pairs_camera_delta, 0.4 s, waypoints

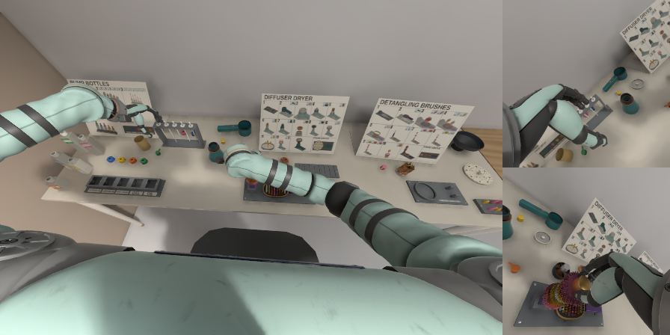R 7 -3 644, 0 52 86, 50 -74 45, 17, tips 9 24 104, 22 53 105, 3 54 105. L -345 -144 596, 19 53 83, -17 85 -51, 61, tips 13 -3 105, 18 -76 105, 3 -76 105. Base. Camera 773, 0 -52 -85

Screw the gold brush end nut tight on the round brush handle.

R: position x=+0 y=-1 z=+0 rotation rx=+0.1 ry=+0.3 rz=+0.3 grip=+1 thumb thumb_x=+0 thumb_y=-2 thumb_z=+0 index index_x=+0 index_y=+1 index_z=+0 middle middle_x=+0 middle_y=+1 middle_z=+0 | L: position x=-1 y=+0 z=+0 thumb thumb_x=+0 thumb_y=+0 thumb_z=+0 index index_x=+0 index_y=+0 index_z=+0 middle middle_x=+0 middle_y=+0 middle_z=+0 | base forward=+0 left=+0 turn_left=+0.0
